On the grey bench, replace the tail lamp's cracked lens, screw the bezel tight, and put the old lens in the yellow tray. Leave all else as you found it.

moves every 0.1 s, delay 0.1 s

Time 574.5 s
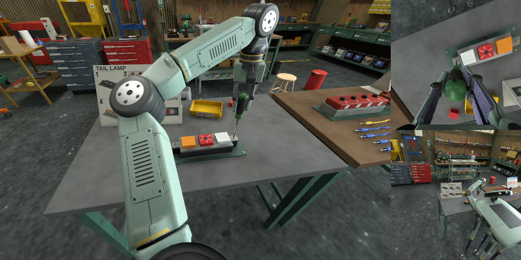C539 R545567372502600500400502497031e473539327 E493540

R501503501500437500500
R501503501500438500500
R501503502500437500500
R501503502500437500500e501496498
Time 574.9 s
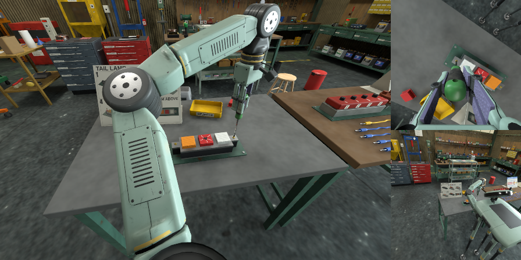C539 R545567372501600501431502428031e473535325 E493540

R500503502501437500500e501499500
R500503502501437500500e501503502
R499503502500437500500
R499503502500437500500e502501501
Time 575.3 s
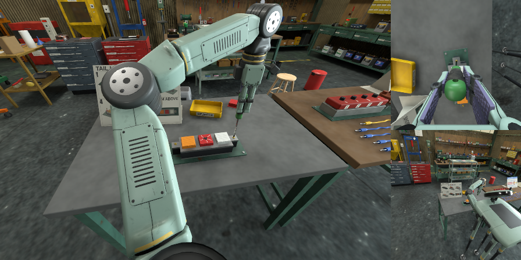C539 R546567372500600502512502401031e474533324 E493540

R499503501501436500500
R499503501501438501500e501502502
R499503501500438500500
R499503501500437500500e501502502
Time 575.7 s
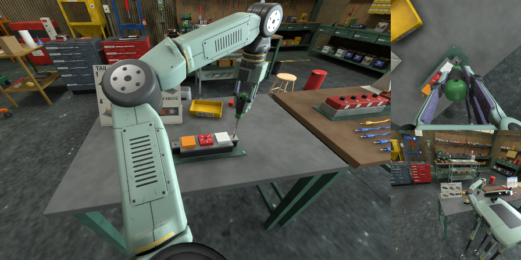C539 R545567373499600501585502447031e475532324 E493540

R499503501500437500500e500502501
R499503501500437500500e500500500
R499503500500437500500e499500500
R499503500500437500500e498502500
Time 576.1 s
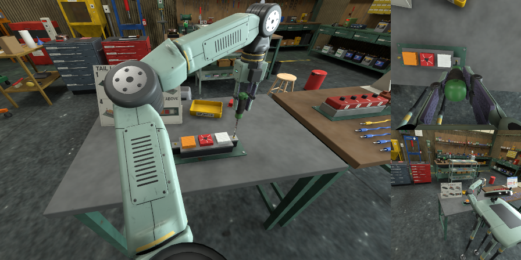C539 R545567373499600499595502532031e475532324 E493540

R499503500500437500500e497502500
R499503500500442500500e498503501
R500503500500461500500
hold
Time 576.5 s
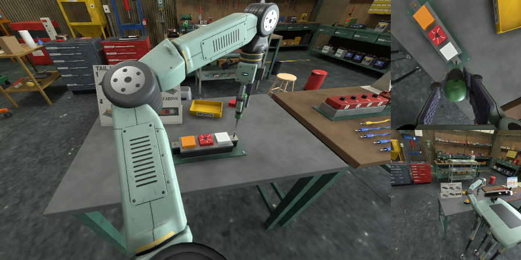C539 R545567373500600498529502596031e474532324 E493540

hold
R500503500500499500500
hold
hold
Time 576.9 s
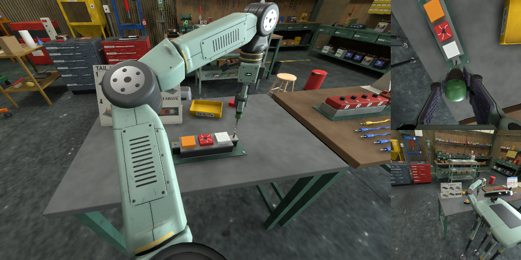C539 R545567372500600498524502597031e474532323 E493540

R500500501
R500497501500503501500
R501496501500524501500
R501497500500547501500
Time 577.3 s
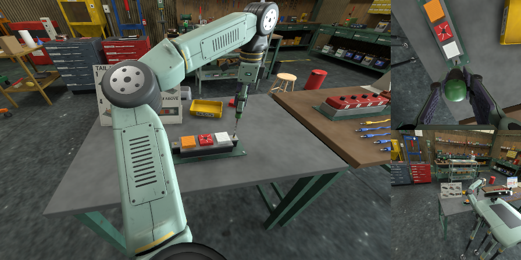C539 R544566372500600498525502597031e474532323 E493540

R501500500500560500500
R500501501500561500500
R501500501500561500500
R501500500500562500500
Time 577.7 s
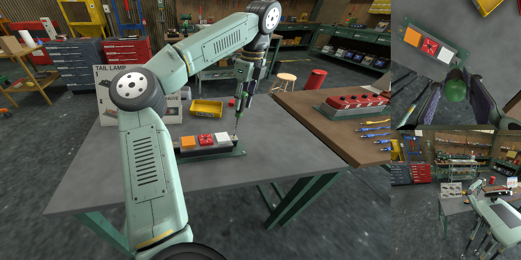C539 R545566373499600499585502553031e475536326 E493540

R501500500500561500500
R501500500500562501500e500504502
R501500500500562500500
R501500499500561500500e498503501
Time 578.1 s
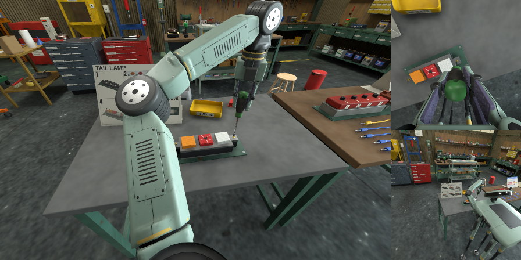C539 R545566373498600501594502467031e476540328 E493540

R501500499500561500500e498499499
R501500499500561500500
R500500499500561500500e498499499
R500500499499561500500e498499499
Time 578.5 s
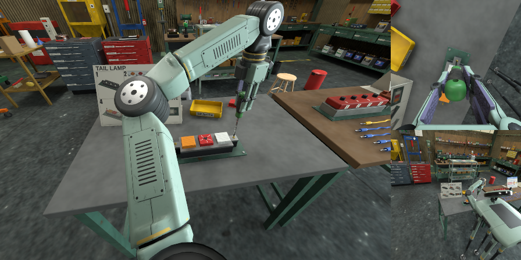C539 R546566373499600502534502406031e475542329 E493540

R499499499500562500500
R500500499500562500500e498500499
R499501499500561501500
R499499499500562501500e499499499
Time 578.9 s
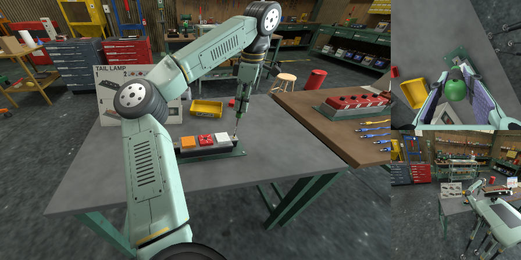C539 R545566372501600502449502414031e474542329 E493540

R500500500500562500500e499500500
R499500500500561500500e499500500
R499500500500561500500e499499499
R499501500500559500500
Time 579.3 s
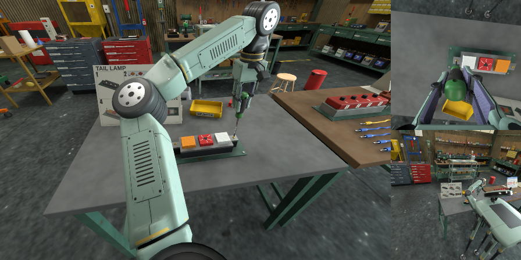C539 R545566372502600501401502484031e474542329 E493540

R499503500500537500500
R500505500500511500500
R501504500500478500500
R501503500500453500500
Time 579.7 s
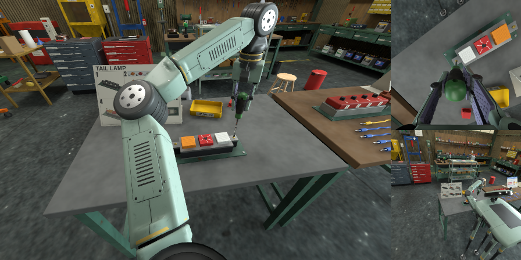C539 R545567372502600499407502538031e474543329 E493540

R501503500500440500500
R501503501500438500500
R501503501500437500500
R501503502500437500500
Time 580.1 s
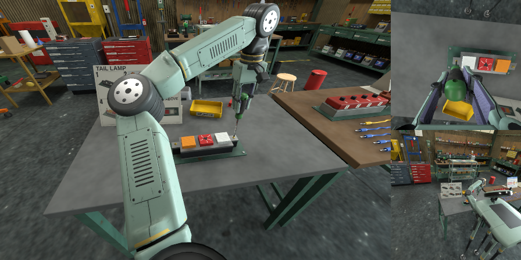C539 R545567372502600501407502464031e473539327 E493540

R501503502500437500500
R501503502500437500500e501491495
R500503502501438500500e500499499
R500503502501436500500e501500500
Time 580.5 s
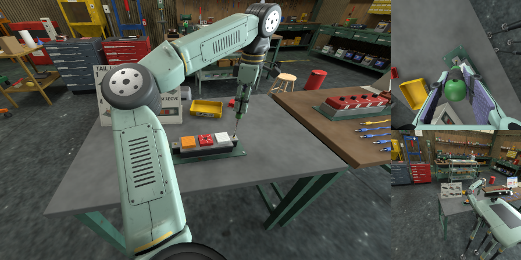C539 R546567372500600501468501405031e474533324 E493540

R500503502501436500500e501501501
R500503502501438500500
R499503502501437500500e501501501
R499503501501437500500
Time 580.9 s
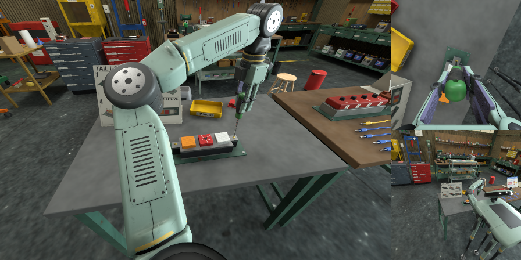C539 R546567373499600501554502416031e475532324 E493540

R499503501500438500500e500501501
R498503501500437500500e500500500
R499503501500436500500e500504502
R499503501500437500500e500501500
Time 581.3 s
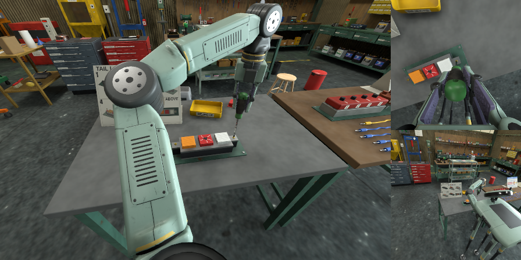C539 R545567373498600500599502489031e475532324 E493540

R499503500500438500500e499499499
R499503500500438500500e497501500
R499503499500437500500e497501500
R499503500500441500500e497501500
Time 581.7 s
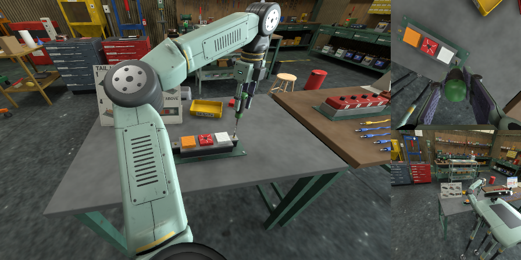C539 R545567373499600499572502570031e475532324 E493540

R499503500500462500500
hold
hold
hold
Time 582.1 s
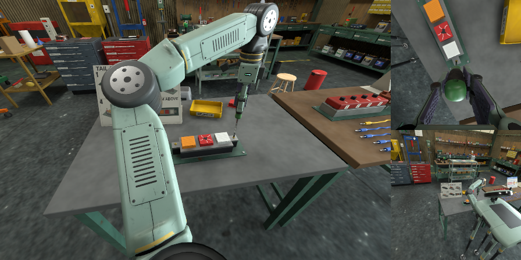C539 R545567373500600498524502597031e474532323 E493540

R500500500
R500497500500503501500
R500496501500523501500
R501497501500546500500
R501500501500559500500
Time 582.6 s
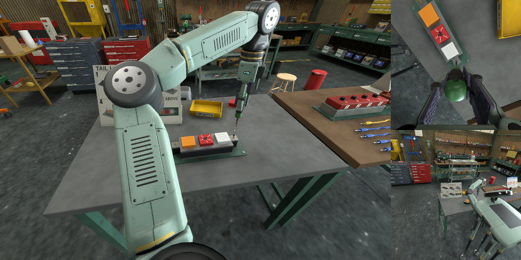C539 R545566373499600498554502584031e475534325 E493540

R501501501500561500500e502517510
R501500500500561500500
R501500500500561500500
R501500500500562501500
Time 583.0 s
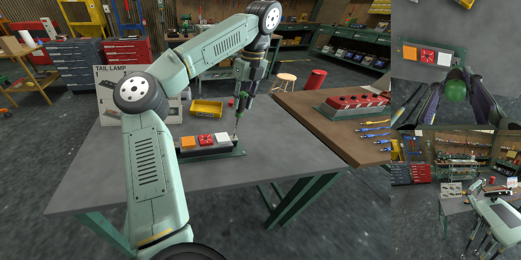C539 R545566373499600500597502522031e476539327 E493540

R501500500500561501500e500503501
R501500499500562500500
R501500499500561500500e498502500
R500500499500562500500e497498498
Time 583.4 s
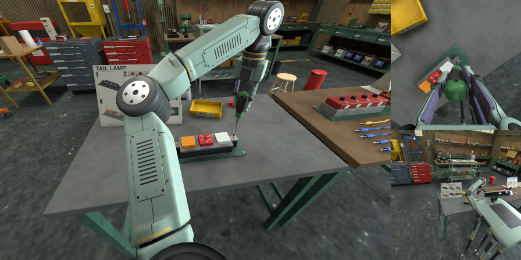C539 R545566373498600501579502439031e476541329 E493540

R500500499499562500500
R500500499500561500500e497499499
R501500499500561500500e497499499
R500500499500562500500
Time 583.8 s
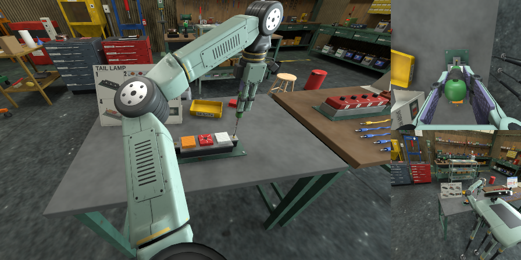C539 R546566372500600502502502400031e475542329 E493540

R500500499500562500500e498500499
R499501500500562500500
R499499499500561500500e499499499
R499500499500561501500e499499499
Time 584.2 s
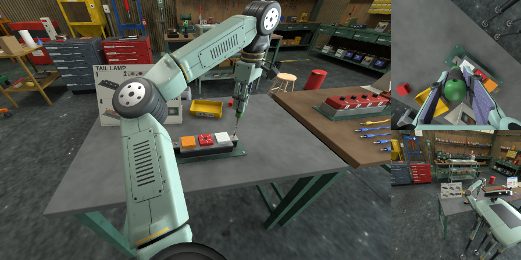C539 R545566372502600501423502436031e474542329 E493540

R499500500500561501500e501499500
R499500500500562500500e500499500
R499501500500558500500
R499502500500537500500
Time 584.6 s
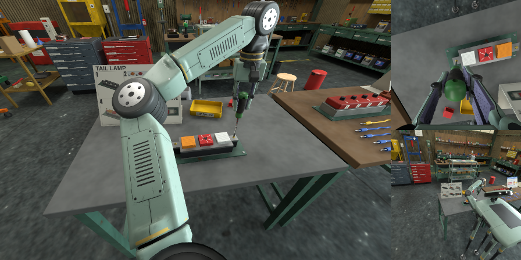C539 R545566372502600500402502518031e474542328 E493540

R500505500500510500500
R501504501500478500500
R501504500500453500500
R501503501500440500500
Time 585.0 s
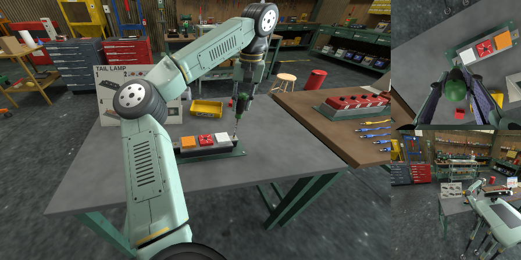C539 R545567372502600500402502519031e474543329 E493540

R501503501500437500500
R501503501500437500500
R501503501500437500500
R501503501500437500500
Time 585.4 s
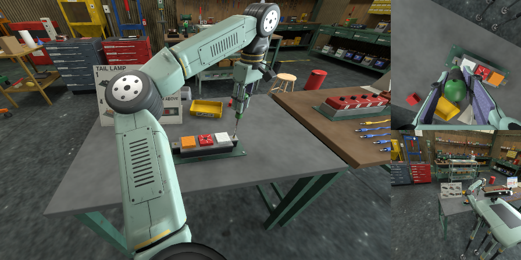C539 R545567372501600501431502428031e473536325 E493540

R501503502500437500500e501490494
R500503502500437500500e501498499
R500503502500438500500e502500501
R500503502501437500500e501502502
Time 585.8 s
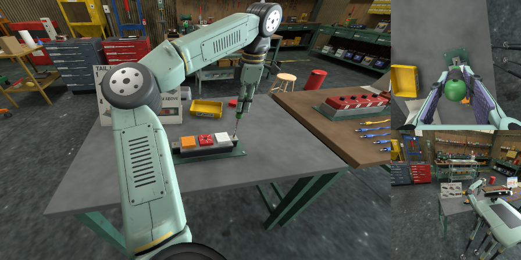C539 R546567372500600502501502400031e474533324 E493540

R500503501501436500500
R499503501500436500500e501501501
R499503502500438500500
R499503502500438500500e501504502
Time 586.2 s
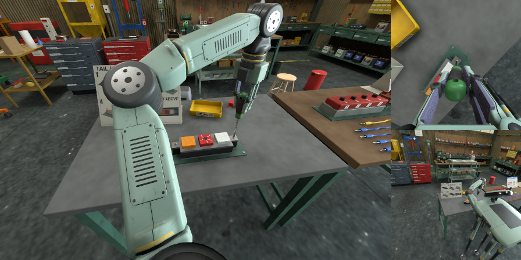C539 R545567373499600501579502439031e474532324 E493540

R499503501500438500500
R499503500500437500500e499502501
R498503500500438500500e498501500
R499503500500437500500e499500500
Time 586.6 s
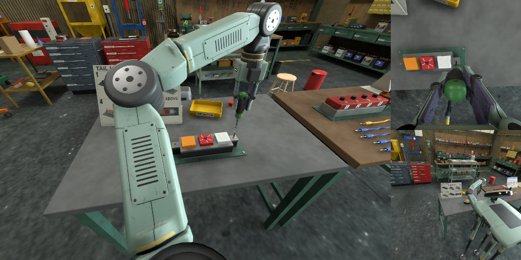C539 R545567373498600500597502522031e475532324 E493540

R499503500500437500500e498502500
R499503500500437500500e498502501
R499503500500441500500e497501500
R500503500500461500500
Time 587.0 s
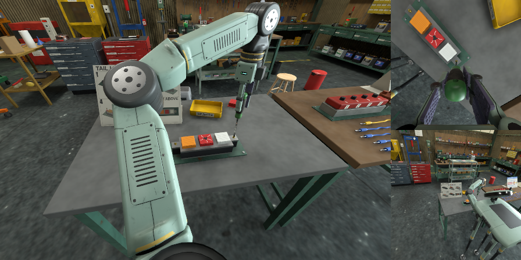C539 R545567373499600498545502589031e475532324 E493540

R500503500
hold
R500503501500499500500
hold
R500502500
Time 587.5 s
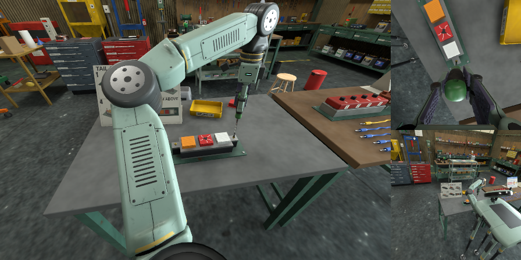C539 R545567373500600498524502597031e474532323 E493540

R500500500
R500497500500503500500
R500496501500524500500
R501497501500547500500
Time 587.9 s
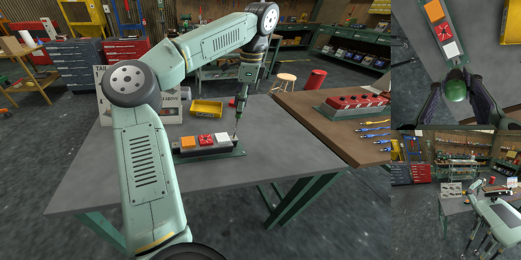C539 R544566372500600498525502597031e474532323 E493540

R501500501500559501500
R501501501500561501500
R501500500500561500500e502516509
R501500500500562500500
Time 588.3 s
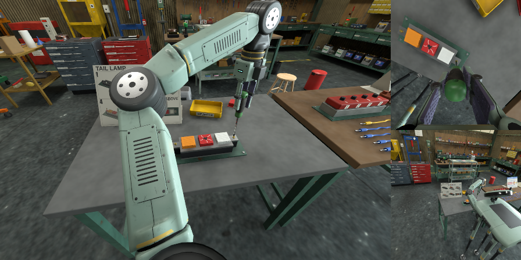C539 R545566373498600499585502553031e476536326 E493540

R501500500500561500500
R501500500500561500500e499503501
R501500499500562500500
R501500499500562500500e499501500
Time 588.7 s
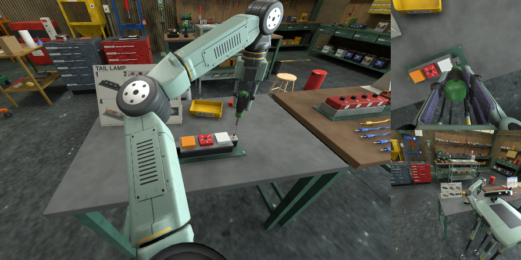C539 R545566373498600501595502468031e476541329 E493540

R501500499500562500500e497498498
R500500499500562500500
R500499499500561500500e498499499
R500500499500561500500e498500499
